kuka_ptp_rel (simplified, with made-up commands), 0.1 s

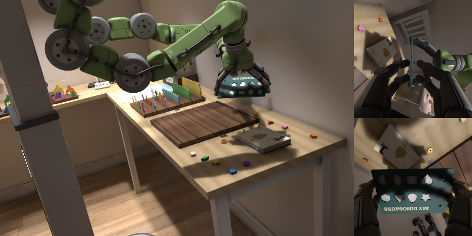R joints 20 -30 76 70 154 130 -11, 486 -254 165, 29 26 -92, -66 75 1, 126, tips 19 -80 142, 18 80 142, -18 80 143, -18 -81 142. L joints -17 40 34 9 104 -115 108, 539 -178 215, -38 -83 -40, -32 -29 90, 13, tips 18 14 147, 18 -14 147, -18 -14 147, -18 13 147. Torso joints 728. Base. Camera -174 -1024 454, 44 83 -34, 85 -51 -16

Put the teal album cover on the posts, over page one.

R: PTP_REL {A1 -0.63, A2 1.19, A3 -1.29, A4 -0.71, A5 -1.83, A6 -0.68, A7 4.76}
L: PTP_REL {A1 0.09, A2 -1.21, A3 2.90, A4 0.50, A5 -2.24, A6 -3.45, A7 -0.54}
L: GRIP(21.9)
L: SET_middle({middle_x 0.0, middle_y 1.4, middle_z -0.1})
